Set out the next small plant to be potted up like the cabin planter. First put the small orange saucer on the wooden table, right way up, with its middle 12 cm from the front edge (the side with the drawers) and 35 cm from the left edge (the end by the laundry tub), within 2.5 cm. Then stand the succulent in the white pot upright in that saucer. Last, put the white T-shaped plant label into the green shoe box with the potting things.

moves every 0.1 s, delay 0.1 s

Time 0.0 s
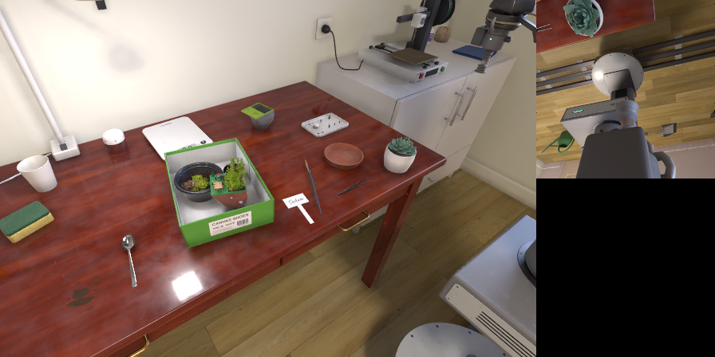C541 R623573434500600500583500555040e639509349

hold
R493505502
R481514505
R470522507
R464526509
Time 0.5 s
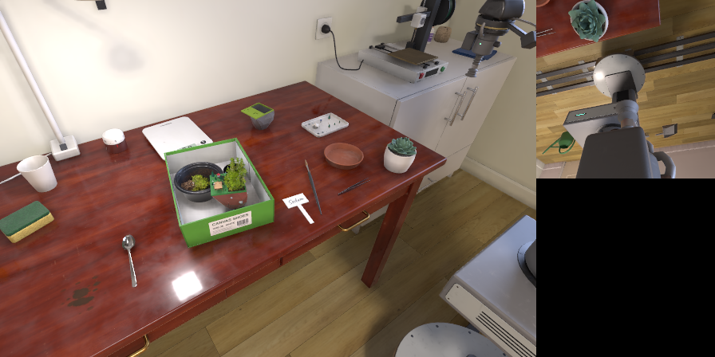C541 R616578435500600500583500555040e638509353

R460529510
R459531511
R459531510
R458530511
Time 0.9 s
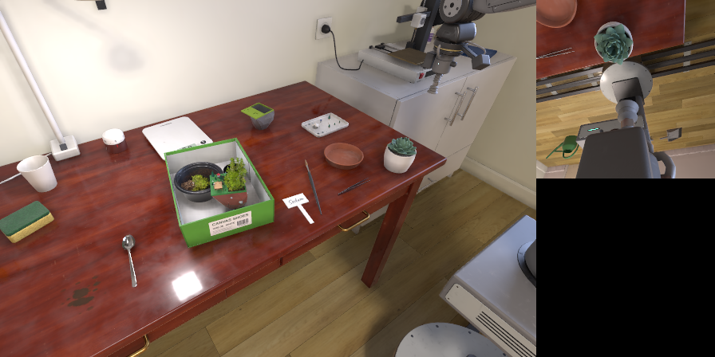C541 R598591440500600500583500555040e631513364

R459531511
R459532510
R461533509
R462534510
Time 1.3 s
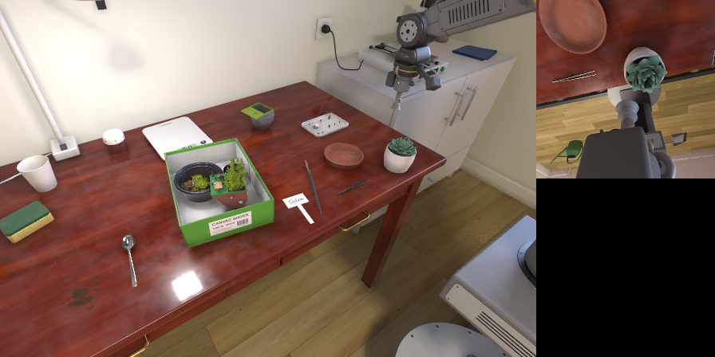C541 R580605444500600500583500555040e622520376

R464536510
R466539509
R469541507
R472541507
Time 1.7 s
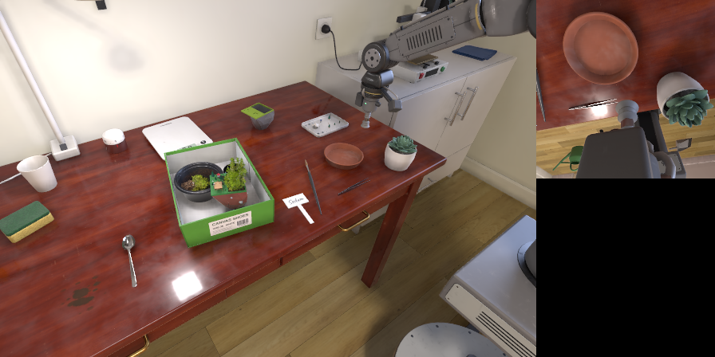C541 R565622447500600500583500555040e611531386

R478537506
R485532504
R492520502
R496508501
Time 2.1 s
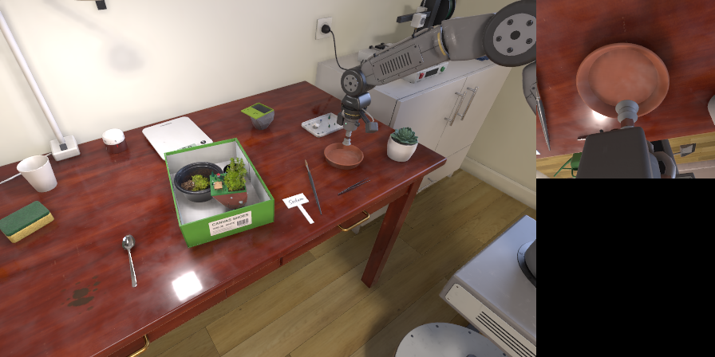C541 R558636449500600500583500555040e605541391

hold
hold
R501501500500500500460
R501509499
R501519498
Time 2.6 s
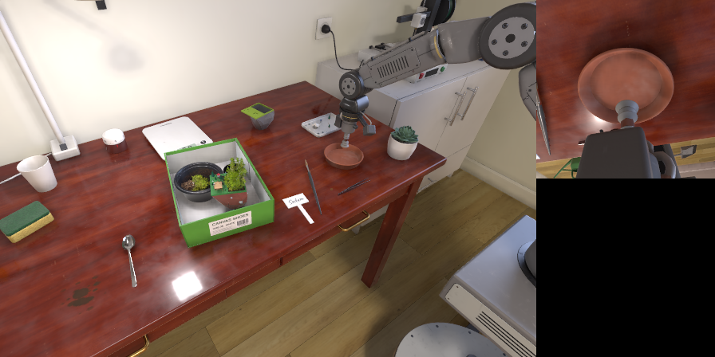C541 R557637449500600500583500555040e604542392

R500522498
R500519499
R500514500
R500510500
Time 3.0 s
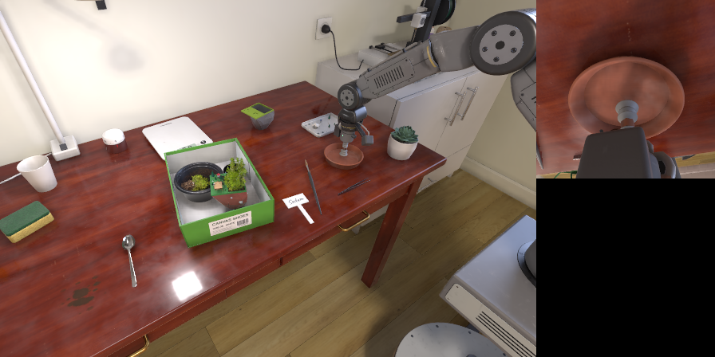C541 R557645448500600500583500555000e603545394

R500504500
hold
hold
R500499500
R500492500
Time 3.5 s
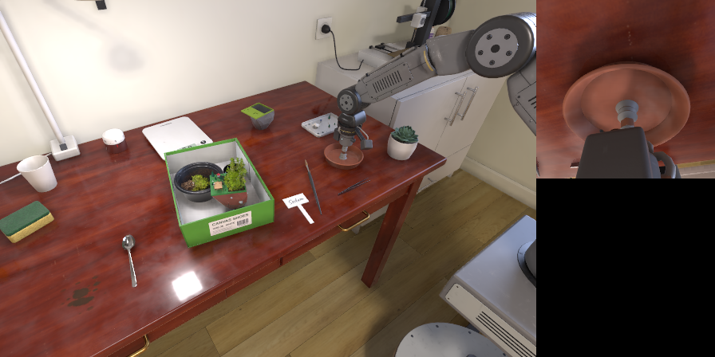C541 R557647448500600500583500555000e602546394

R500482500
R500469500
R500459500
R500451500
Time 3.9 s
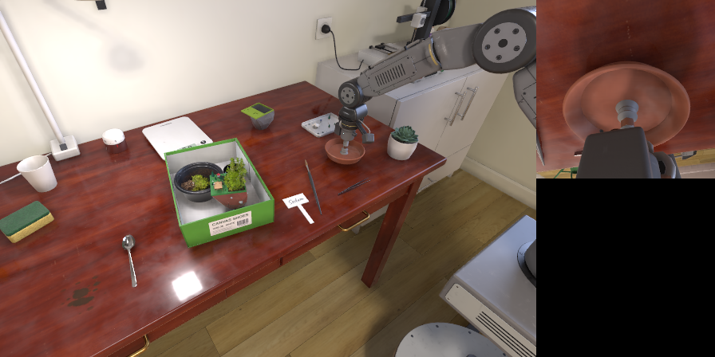C541 R558638448500600500583500555000e605540391

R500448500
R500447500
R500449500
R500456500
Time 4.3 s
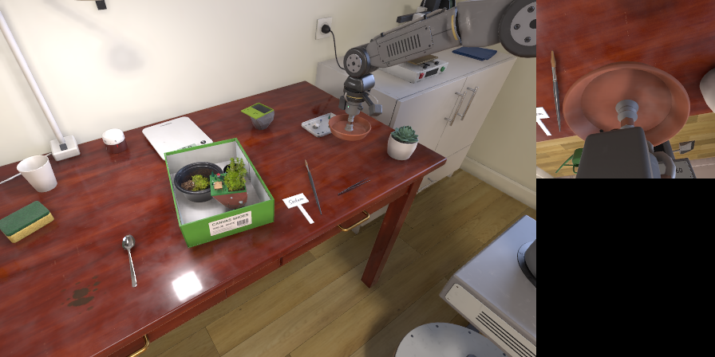C541 R558616448500600500583500555000e609532385

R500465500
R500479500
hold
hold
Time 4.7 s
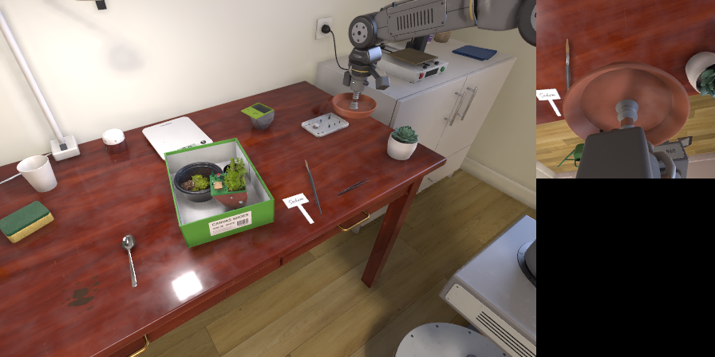C541 R558603448500600500583500555000e610529383

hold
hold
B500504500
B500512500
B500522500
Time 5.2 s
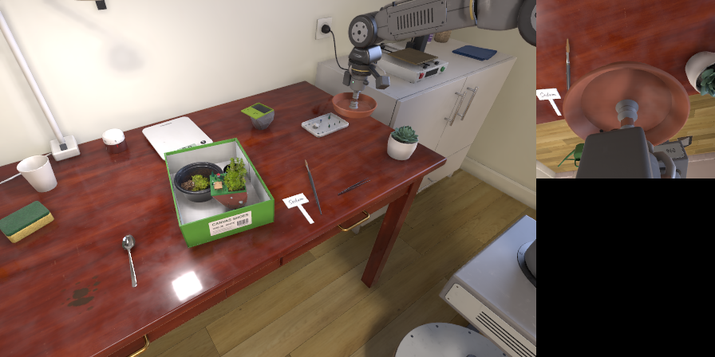C541 R557604448500600500583500555000e608530382

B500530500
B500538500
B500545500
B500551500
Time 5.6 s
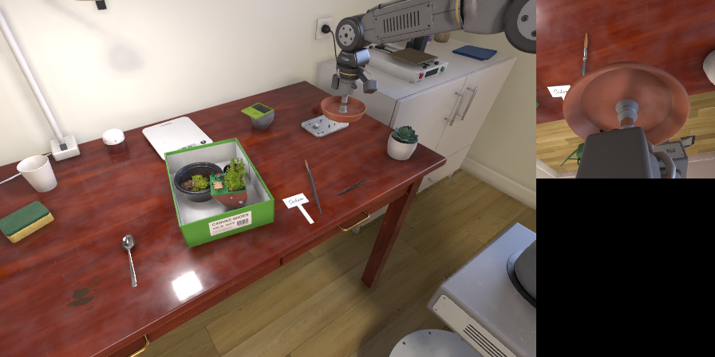C541 R545604440500600500583500555000e595530373

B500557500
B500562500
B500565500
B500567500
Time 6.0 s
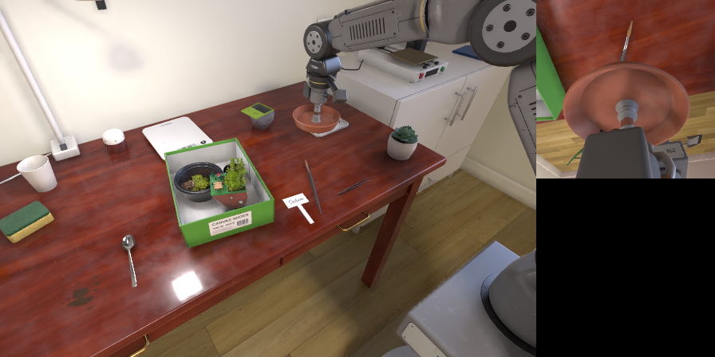C541 R523604426500600500583500555000e573530358

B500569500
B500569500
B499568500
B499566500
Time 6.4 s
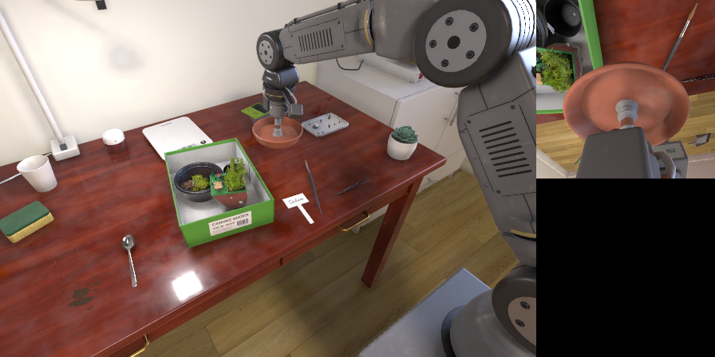C541 R498604409500600500583500555000e548530341

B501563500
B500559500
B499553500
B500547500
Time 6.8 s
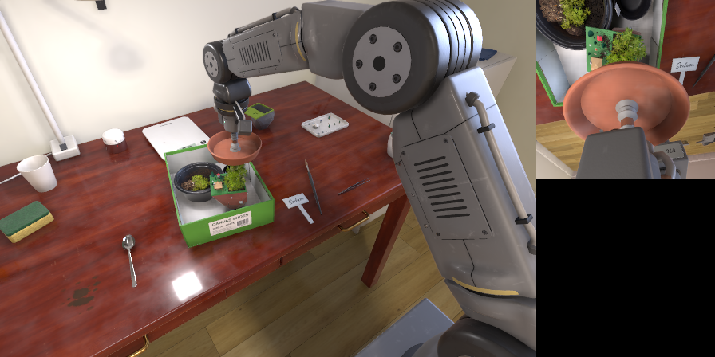C541 R478604395500600500583500555000e531530330

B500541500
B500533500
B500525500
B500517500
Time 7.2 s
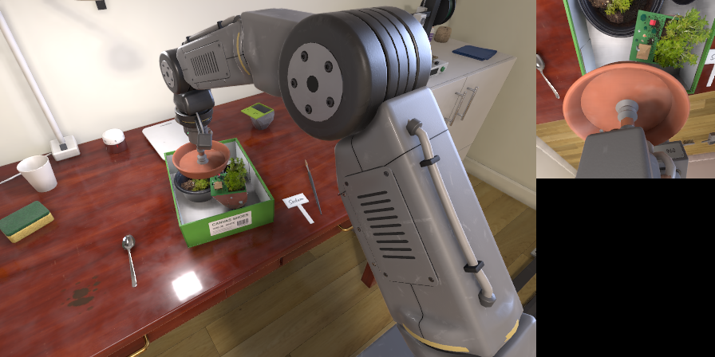C541 R461604384500600500583500555000e513530318

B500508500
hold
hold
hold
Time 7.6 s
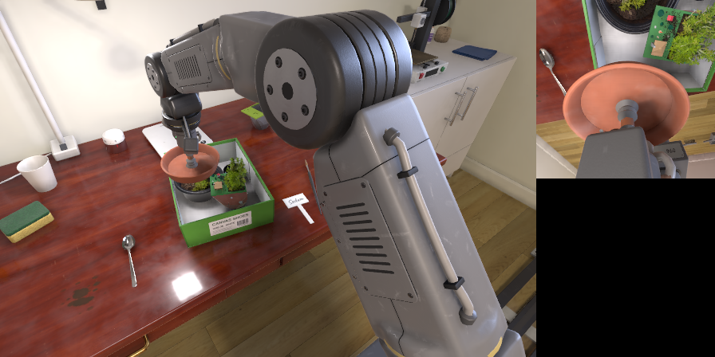C541 R459604383500600500583500555000e511530317

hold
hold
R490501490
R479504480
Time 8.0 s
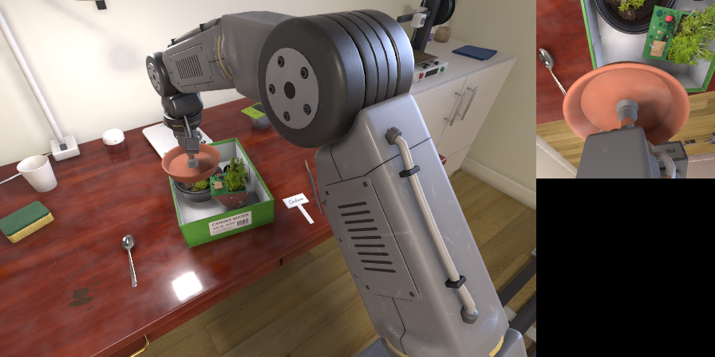C541 R458604381500600500583500555000e511529317

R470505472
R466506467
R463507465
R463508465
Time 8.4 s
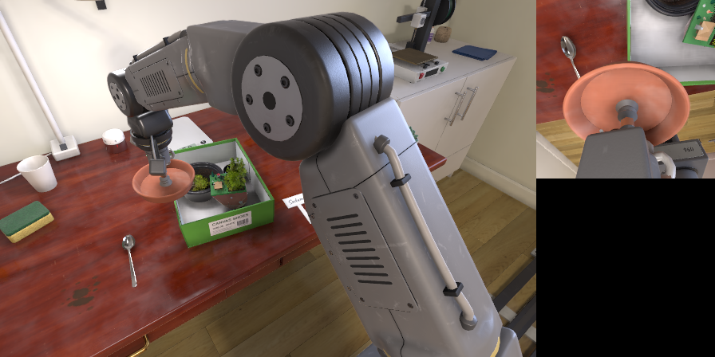C541 R443607367500600500583500555000e505530312

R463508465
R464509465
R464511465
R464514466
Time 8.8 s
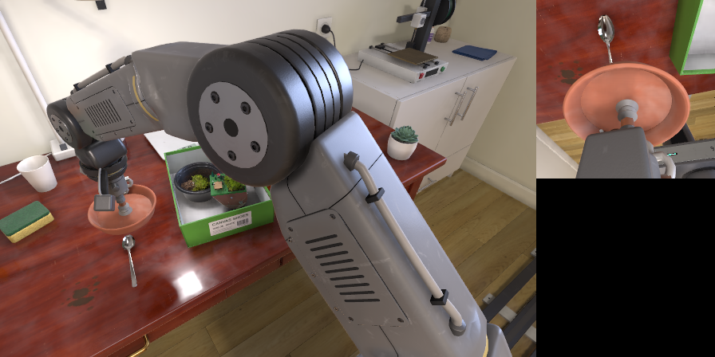C541 R427612352500600500583500555000e497532308

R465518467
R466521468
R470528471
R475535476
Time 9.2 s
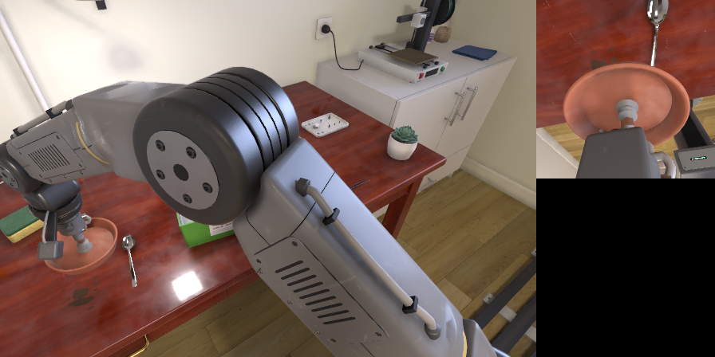C541 R413622337500600500583500555000e487540304

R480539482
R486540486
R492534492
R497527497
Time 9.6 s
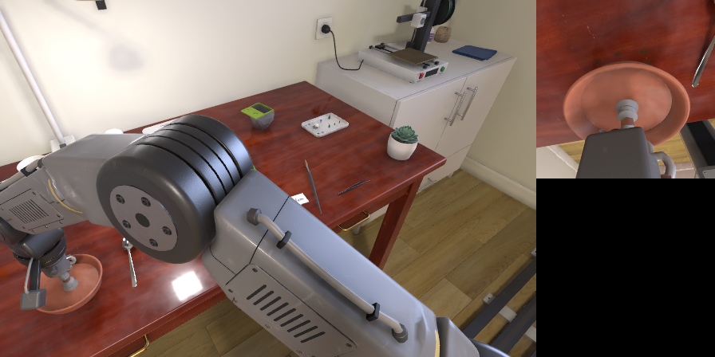C541 R406639331500600500583500555000e479550303

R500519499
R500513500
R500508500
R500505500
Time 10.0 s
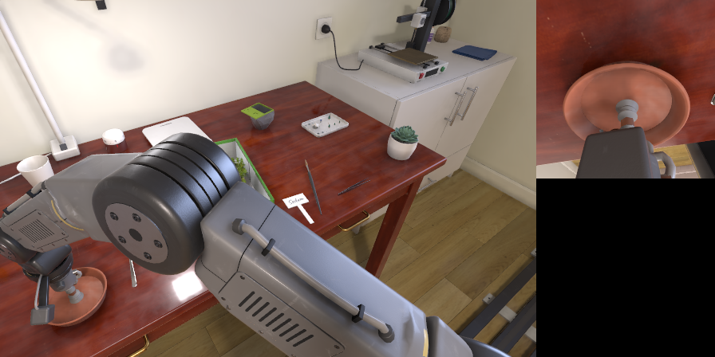C541 R406646331500600500583500555000e477553304

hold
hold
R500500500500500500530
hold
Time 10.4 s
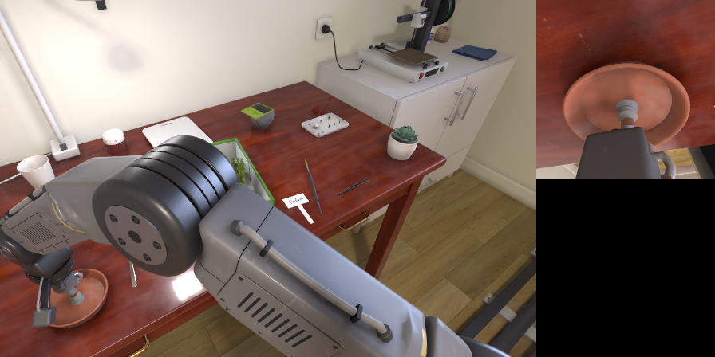C541 R406647331500600500583500555000e477553304

hold
hold
hold
hold
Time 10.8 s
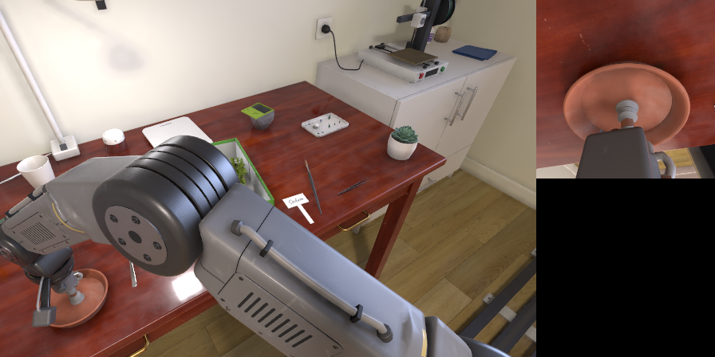C541 R406647331500600500583500555040e477553304

hold
R501498500
R501495500
R503485501
R506474503
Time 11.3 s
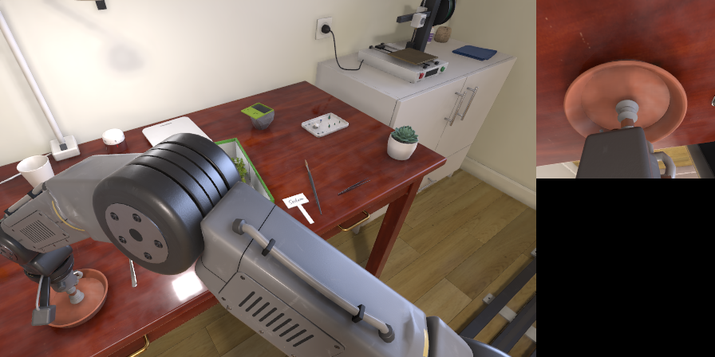C541 R407644331500600500583500555040e478551304

R511463505501501501500
R516457507501503502500
R523457511503507505500
R529462514506511508500
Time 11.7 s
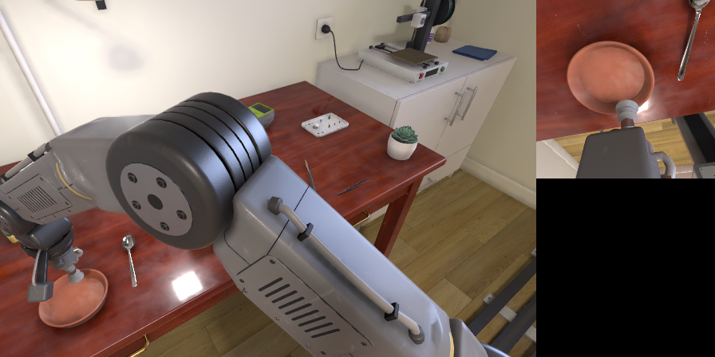C541 R412629333497600502585502552040e484542303

R536470516508513510500
R542479518508513511500
R544488520507513511500
R545494521507513510500
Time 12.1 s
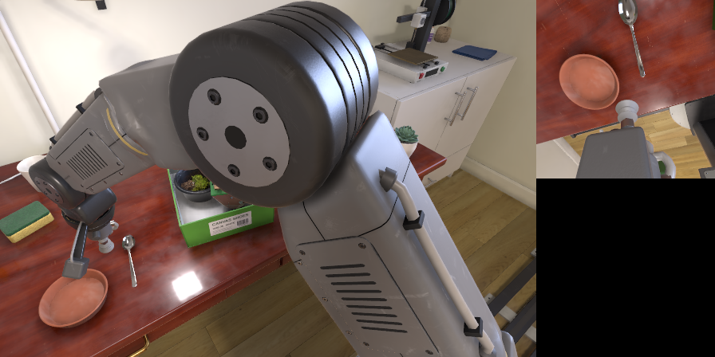C541 R431617342481597516593513534040e504522296

R546497521507513510500
R547498520507514510500
R547498520507514510500
R546499521508513510500
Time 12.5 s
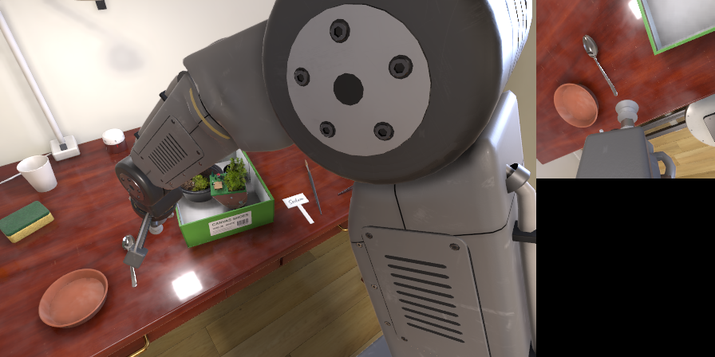C541 R451616352471590531595525516040e516515292

R546500521508513510500
R547501521507513510500
R547501521507513510500
R546502521508513511500
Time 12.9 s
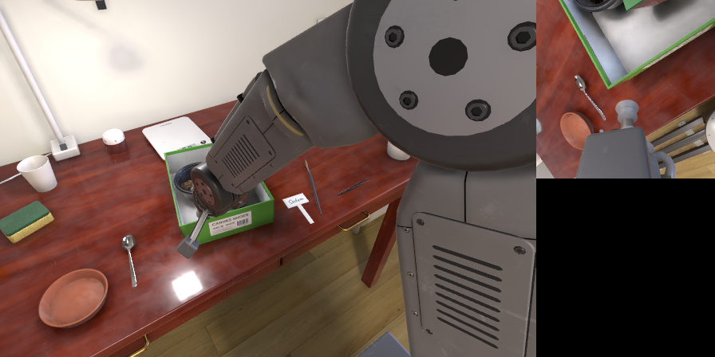C541 R472616361465581547592539501040e525512290

R546503520508513511500
R547503521507514510500
R547503521507514510500
R546504521507513510500
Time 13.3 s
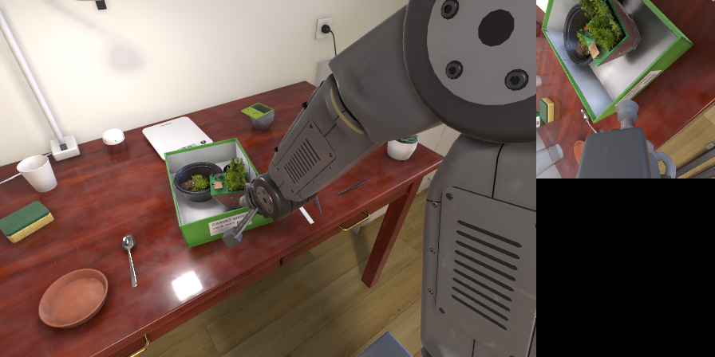C541 R492617371464569563583554488040e532512294

R547505521508513511500
R547504521508513511500e504506518
R547505520507513510500e504508521
R545505520507514510500
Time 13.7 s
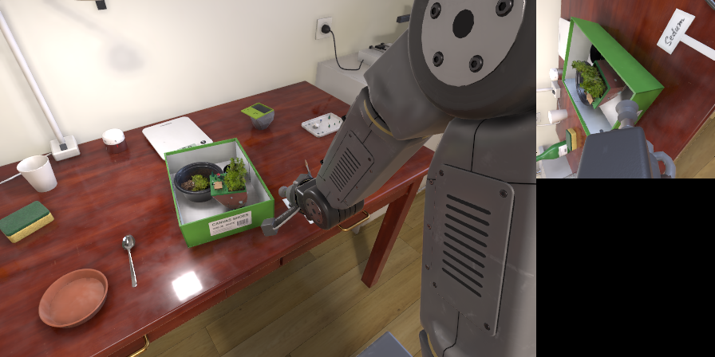C541 R510619379467557575571567480040e534513300

R547506521508514510500
R546506521508513510500
R546506521508513511500
R546506521508514511500
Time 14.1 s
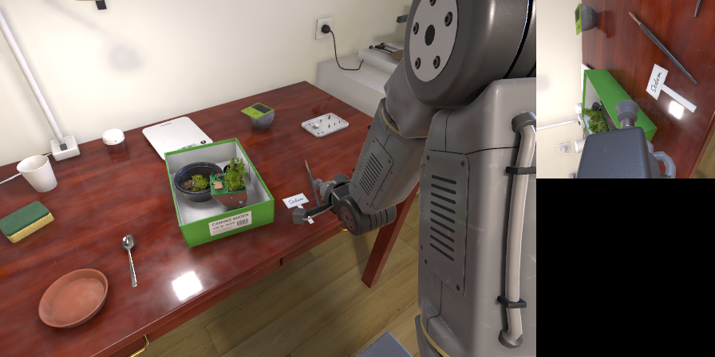C541 R530621389475544586555580475040e538518311

R546507521508514510500
R547507520507514510500
R546507520507513511500
R546507521508513511500
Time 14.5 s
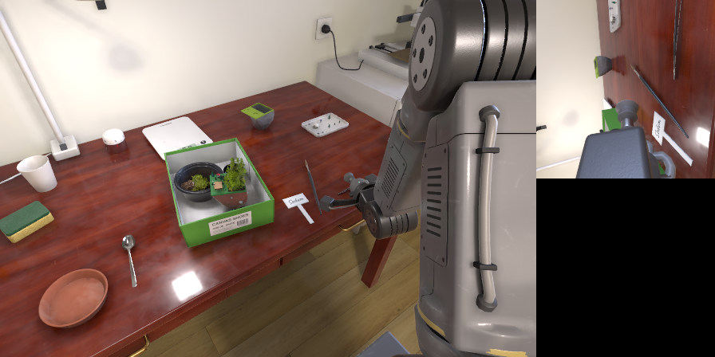C541 R553625399489529595533591476040e546528325

R546508522508514510500
R545509521507514510500
R543511522507513510500
R543512523508513510500
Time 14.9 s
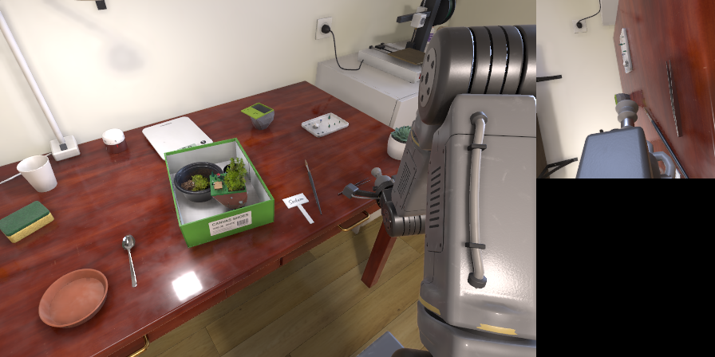C541 R573629409505518598513597482040e554538334

R541513523508513510500e515527517
R539514523506512510500e514527515
R533513520504508506500
R526510515
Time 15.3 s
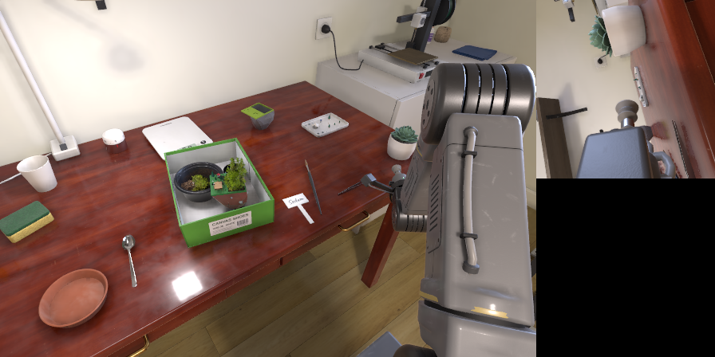C541 R589635420520510597498599490040e561550341

R514506508
hold
hold
hold
R504499510
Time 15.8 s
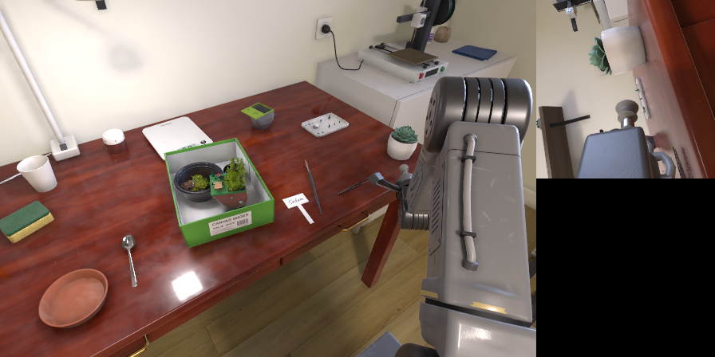C541 R593636422520510597498599490040e563552342

R509499520
R512500526
R512500527
R511500525
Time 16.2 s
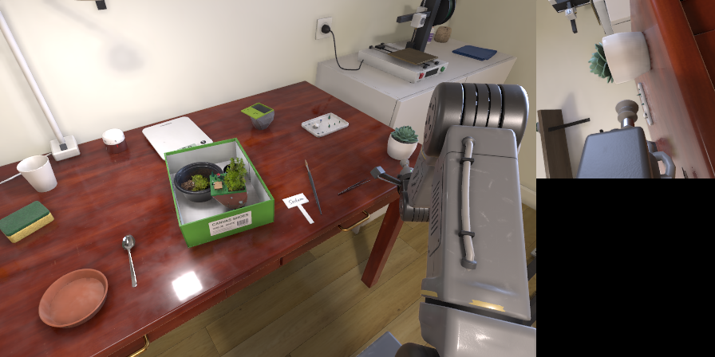C541 R597636431520510597498599490040e565557344

R509500520
R505500511
hold
hold
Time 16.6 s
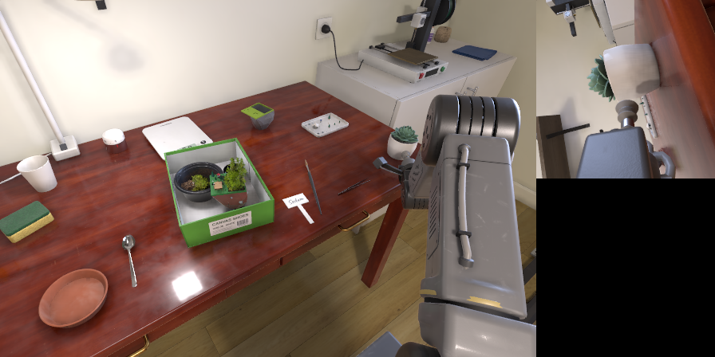C541 R600636438520510597498599490040e566560345

R502501508500500500460
R504502516
R504502516
R503501512
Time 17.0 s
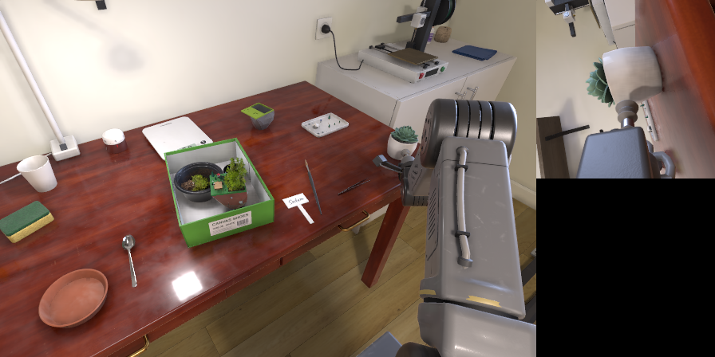C541 R601637442520510597498599490040e566563346

R502501508
R501501505
R500500503
R500500502
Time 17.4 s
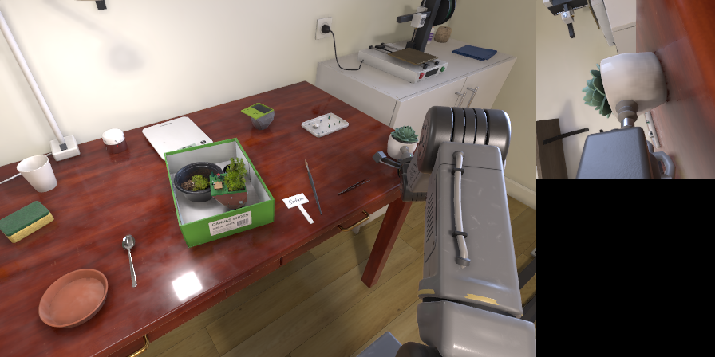C541 R602637445520510597498599490000e567565346

hold
hold
hold
R500500501
R501497503
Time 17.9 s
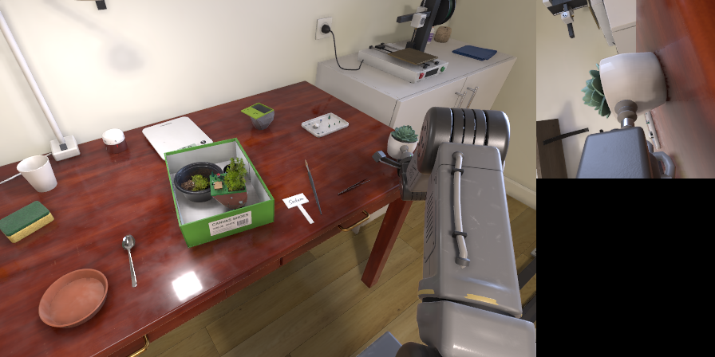C541 R602637446520510597498599490000e567565347

R501493505
R502487507502500500500
R502482507504500499500
R501475505506500498500
